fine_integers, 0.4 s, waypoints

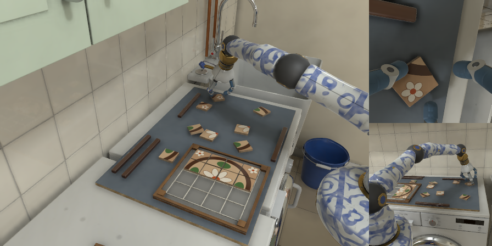R 693 -353 49, 27 -30 -91, -35 -92 20, 57, tips 0 -37 146, 32 19 146, -32 19 147. Base. Camera 307 768 651, 36 -75 -55, -90 -44 2
69260,-35271,4938,28045,-4596,4645,5744,0,-3679,14633,3164,1853,14647,-3169,1851,14660,0,0,0

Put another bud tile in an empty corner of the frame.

69279,-35185,4021,27997,-4801,4615,5689,0,-3578,14636,3077,1805,14650,-3167,1803,14651,0,-2,-2
